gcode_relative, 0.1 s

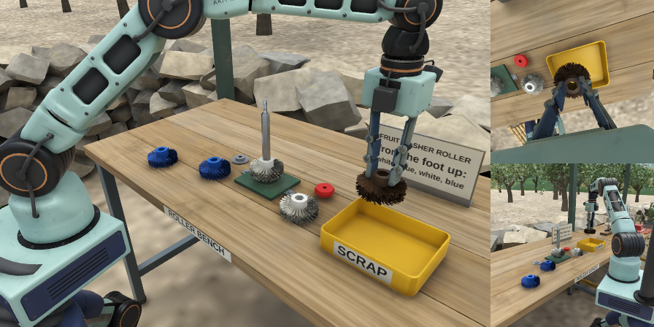R 392 -510 180, 0 1 -100, -22 -98 -1, 32. Base. Camera -227 -634 523, 72 51 -48, 55 -83 -5

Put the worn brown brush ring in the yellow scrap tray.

G91 G1 X-2.4 Y-7.7 Z-14.3 A0.0 B0.0 C0.0 S21.3
